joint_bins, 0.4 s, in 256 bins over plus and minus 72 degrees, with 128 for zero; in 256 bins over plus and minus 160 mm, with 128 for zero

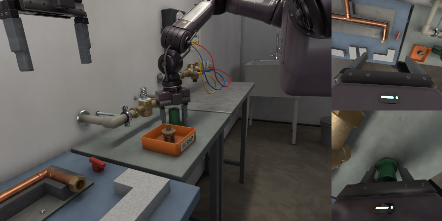R joints 112 9 -124 98 -58 18 -137, 455 -18 20, 0 -1 -100, -71 -70 1, 66. L joints -25 144 25 88 -79 48 118, 495 364 270, 0 0 -100, 0 -100 0, 110. Torso joints 658. Base. Camera 164 627 278, 43 -86 -28, -90 -43 -7

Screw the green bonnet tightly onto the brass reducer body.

128 128 128 128 128 128 128 100 128 128 128 128 128 128 128 255 128 128 128 128
